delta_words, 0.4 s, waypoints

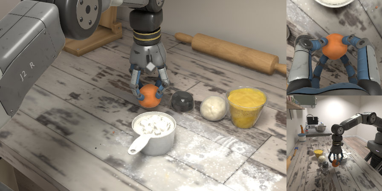R 3 483 819, 2 100 4, -75 -1 67, 40, tips 0 -26 124, 29 0 124, 0 28 123, -28 0 123. Camera 552, -1 52 85, 100 3 0

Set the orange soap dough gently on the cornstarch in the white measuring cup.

R up 44 near 14 tipaway 0 close 15t500505498i494500498m500494498r506500498
